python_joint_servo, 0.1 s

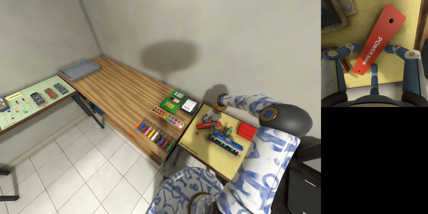R joints -1 47 24 90 -24 48 -10, 555 152 807, 0 0 -100, 71 70 0, 62, tips 0 -44 145, 31 18 144, -32 19 144. Torso joints 485. Base. Camera 2 196 1504, 51 38 -77, 59 -81 0
arm.servo_j([-0.014, 0.818, 0.416, 1.577, -0.416, 0.833, -0.179])
arm.gripper.move(0.062)
arm.move_thumb(0.000, -0.044, 0.145)
arm.move_index(0.031, 0.018, 0.144)
arm.move_middle(-0.032, 0.019, 0.144)
torso.move(0.485)
base.move(0.000, 0.000, 0.000)

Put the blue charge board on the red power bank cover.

arm.servo_j([-0.011, 0.804, 0.421, 1.575, -0.410, 0.849, -0.184])
arm.gripper.move(0.066)
arm.move_thumb(0.000, -0.042, 0.145)
arm.move_index(0.035, 0.020, 0.144)
arm.move_middle(-0.035, 0.021, 0.144)
